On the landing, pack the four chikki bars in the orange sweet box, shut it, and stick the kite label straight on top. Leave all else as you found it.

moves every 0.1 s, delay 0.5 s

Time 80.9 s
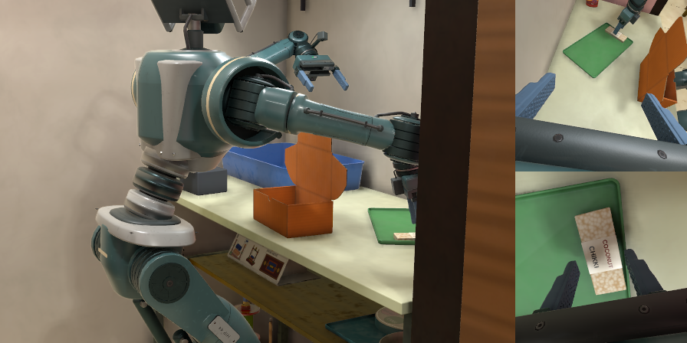C510 R593615681521598500502500400058e569551608 L552542801539557428412499453110e474535797

R500505507500500500497
R500504503
hold
hold
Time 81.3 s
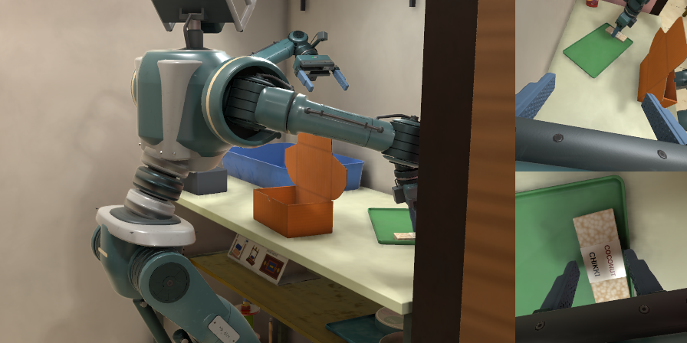C510 R594619683521598500502500400058e569553611 L552542801539557428412499453110e474535797

R500500500500500500492
hold
R500500500500500500492
hold
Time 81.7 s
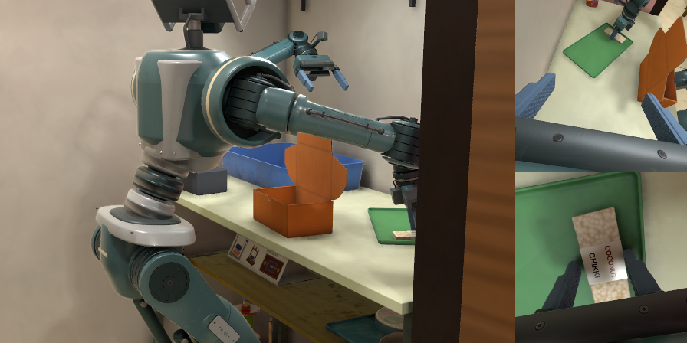C510 R594620686521598500502500400055e570554613 L552542801539557428412499453110e474535797

hold
hold
R500489500
R499477500
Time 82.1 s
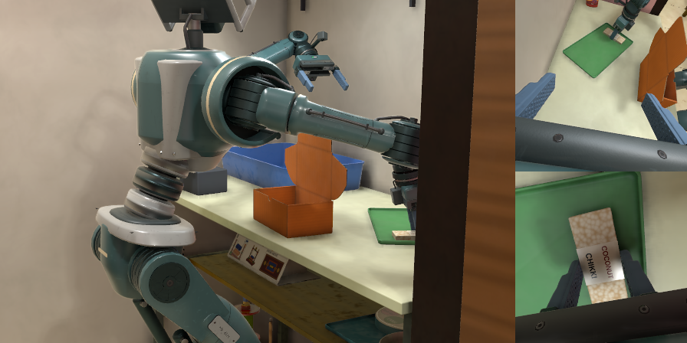C510 R594620686521598500502500400047e570554613 L552542801539557428412499453110e474535797

R496464500501497500500
R490458501500494500500
R483457502500489500500e502481494
R477460503500484500500e502480496
R474462503499482500500
